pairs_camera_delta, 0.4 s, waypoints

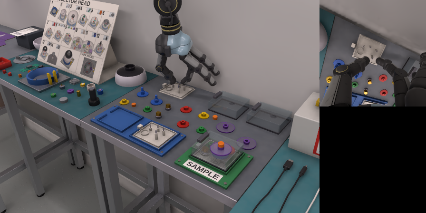R 63 -95 1095, 15 78 60, 94 7 -33, 16, tips 0 -21 176, 30 124 157, 0 19 179, -30 124 157. Camera 1348, -5 -85 -52

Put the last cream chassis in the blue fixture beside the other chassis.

position x=+2 y=+25 z=+15 rotation rx=+0.1 ry=-0.2 rz=-0.2 grip=+1 thumb thumb_x=+0 thumb_y=+0 thumb_z=+0 middle middle_x=+0 middle_y=+0 middle_z=+0
